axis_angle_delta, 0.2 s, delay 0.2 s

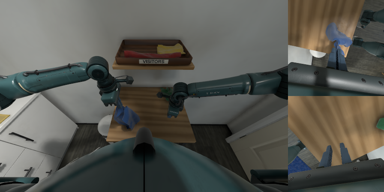R 412 -153 100, 9 0 -100, 96 -28 8, 23. L 387 118 218, 3 -14 -99, -100 0 -3, 2. Base. Head 0 48. Camera 108 0 595, 67 0 -74, 0 -100 0

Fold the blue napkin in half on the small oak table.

left position: 0.5 5.3 -3.7; rotation: -1.00 0.00 -0.01 6.1; gripper: 0.3
base: 0.0 0.0 0.0
head: 0.1 -0.1
